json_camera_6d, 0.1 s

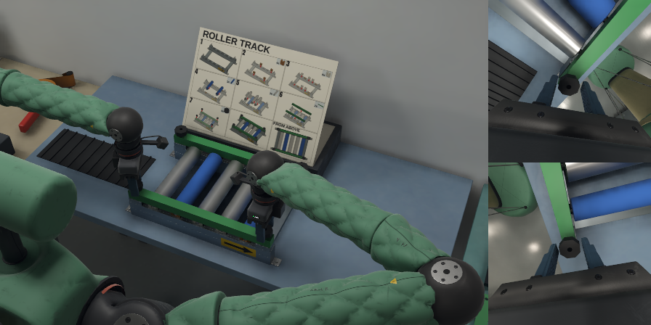R 52 167 1567, 1 72 69, 41 -63 65, 44. L -287 59 1683, 1 72 69, 0 69 -72, 44. Base. Camera 1322, -1 -72 -69
{"right": {"position": [0.052, 0.167, 1.567], "rotation": [-0.912, -0.275, 0.305, 0.411, -0.635, 0.655], "gripper": 0.044}, "left": {"position": [-0.287, 0.059, 1.683], "rotation": [1.000, -0.011, -0.005, 0.004, 0.692, -0.722], "gripper": 0.044}, "base": [0.000, 0.000, 0.000]}

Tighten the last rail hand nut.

{"right": {"position": [0.051, 0.167, 1.568], "rotation": [-0.999, 0.037, -0.019, -0.039, -0.692, 0.721], "gripper": 0.044}, "left": {"position": [-0.288, 0.059, 1.684], "rotation": [0.893, -0.318, 0.317, 0.449, 0.614, -0.648], "gripper": 0.044}, "base": [0.000, 0.000, 0.000]}
